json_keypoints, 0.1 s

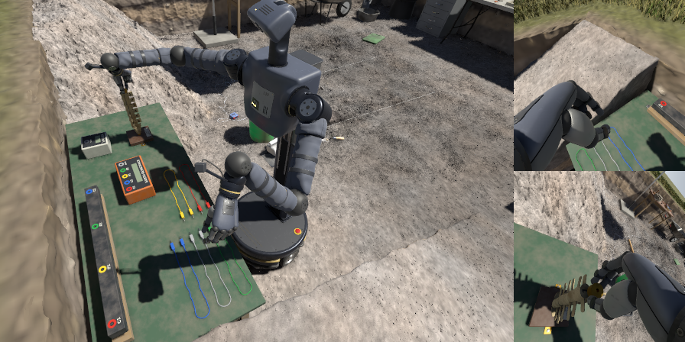R 456 -683 1057, 0 0 -100, -51 -86 0, 19, tips 17 29 124, 25 63 125, 6 64 125, -10 43 56, -22 41 51. L 609 330 1127, 44 -26 -86, -46 -89 3, 8, tips 15 -30 124, 16 -63 125, 6 -44 74, -10 -40 66, -21 -39 60. Base. Camera 783 726 1831, -46 -51 -72, -77 64 4
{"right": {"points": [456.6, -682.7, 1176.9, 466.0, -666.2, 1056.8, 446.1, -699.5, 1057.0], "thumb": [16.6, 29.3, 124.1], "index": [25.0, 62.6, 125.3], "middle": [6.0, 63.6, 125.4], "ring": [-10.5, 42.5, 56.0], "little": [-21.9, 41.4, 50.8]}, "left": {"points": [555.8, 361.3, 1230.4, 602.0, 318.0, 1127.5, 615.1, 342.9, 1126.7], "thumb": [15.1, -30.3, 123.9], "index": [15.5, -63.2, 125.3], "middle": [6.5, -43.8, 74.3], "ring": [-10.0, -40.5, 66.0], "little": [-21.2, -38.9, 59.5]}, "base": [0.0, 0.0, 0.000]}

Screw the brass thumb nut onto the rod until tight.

{"right": {"points": [454.7, -682.0, 1177.0, 464.6, -663.9, 1057.0, 443.7, -699.6, 1057.1], "thumb": [16.0, 27.8, 124.2], "index": [25.1, 64.7, 125.3], "middle": [5.5, 66.2, 125.4], "ring": [-10.7, 42.8, 55.9], "little": [-21.4, 41.2, 50.9]}, "left": {"points": [554.6, 361.8, 1230.9, 601.0, 318.4, 1128.0, 614.0, 343.3, 1127.3], "thumb": [15.3, -30.6, 123.9], "index": [15.1, -62.6, 125.5], "middle": [6.4, -43.9, 74.4], "ring": [-10.0, -40.6, 66.2], "little": [-20.9, -38.8, 59.4]}}
